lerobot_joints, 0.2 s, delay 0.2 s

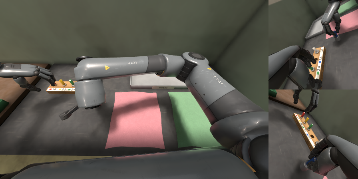R joints 80 22 -65 113 -135 86 -108, 375 176 888, 8 4 -100, 86 50 9, 6, tips 17 35 123, 24 57 125, 6 58 125, -13 52 121. L joints 0 58 32 116 101 -99 -38, 439 398 941, 4 -8 -100, -49 87 -9, 47, tips 17 -15 124, 26 -78 125, 6 -78 125, -15 -78 121. Torso joints 536. Base. Camera 124 -6 1283, 60 -5 -80, -8 -100 0
{"right_j1.pos": 80.4, "right_j2.pos": 22.3, "right_j3.pos": -65.3, "right_j4.pos": 112.8, "right_j5.pos": -135.0, "right_j6.pos": 86.3, "right_j7.pos": -108.2, "right_grip.pos": 6, "right_thumb_x.pos": 17.0, "right_thumb_y.pos": 34.9, "right_thumb_z.pos": 123.3, "right_index_x.pos": 24.4, "right_index_y.pos": 56.9, "right_index_z.pos": 124.7, "right_middle_x.pos": 5.6, "right_middle_y.pos": 58.2, "right_middle_z.pos": 124.9, "right_ring_x.pos": -13.0, "right_ring_y.pos": 51.5, "right_ring_z.pos": 121.4, "left_j1.pos": 0.4, "left_j2.pos": 57.8, "left_j3.pos": 32.3, "left_j4.pos": 115.8, "left_j5.pos": 100.9, "left_j6.pos": -99.3, "left_j7.pos": -37.6, "left_grip.pos": 48, "left_thumb_x.pos": 16.9, "left_thumb_y.pos": -15.1, "left_thumb_z.pos": 123.8, "left_index_x.pos": 26.4, "left_index_y.pos": -78.2, "left_index_z.pos": 124.9, "left_middle_x.pos": 5.6, "left_middle_y.pos": -78.1, "left_middle_z.pos": 124.6, "left_ring_x.pos": -15.4, "left_ring_y.pos": -78.2, "left_ring_z.pos": 120.9, "t1.pos": 536.0, "forward.pos": 0.0, "left.pos": 0.0, "turn_left.pos": 0.0}

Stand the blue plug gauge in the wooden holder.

{"right_j1.pos": 84.5, "right_j2.pos": 14.6, "right_j3.pos": -63.8, "right_j4.pos": 91.9, "right_j5.pos": -133.1, "right_j6.pos": 78.8, "right_j7.pos": -118.0, "right_grip.pos": 0, "right_thumb_x.pos": 19.0, "right_thumb_y.pos": 49.9, "right_thumb_z.pos": 118.4, "right_index_x.pos": 23.4, "right_index_y.pos": 47.9, "right_index_z.pos": 121.7, "right_middle_x.pos": 5.6, "right_middle_y.pos": 52.2, "right_middle_z.pos": 122.0, "right_ring_x.pos": -12.6, "right_ring_y.pos": 52.2, "right_ring_z.pos": 121.4, "left_j1.pos": 0.4, "left_j2.pos": 57.9, "left_j3.pos": 32.3, "left_j4.pos": 115.8, "left_j5.pos": 101.0, "left_j6.pos": -99.3, "left_j7.pos": -37.6, "left_grip.pos": 49, "left_thumb_x.pos": 16.4, "left_thumb_y.pos": -14.5, "left_thumb_z.pos": 123.2, "left_index_x.pos": 26.1, "left_index_y.pos": -78.3, "left_index_z.pos": 124.9, "left_middle_x.pos": 5.6, "left_middle_y.pos": -78.5, "left_middle_z.pos": 124.5, "left_ring_x.pos": -15.5, "left_ring_y.pos": -78.3, "left_ring_z.pos": 120.9, "t1.pos": 535.7, "forward.pos": 0.0, "left.pos": 0.0, "turn_left.pos": 0.0}
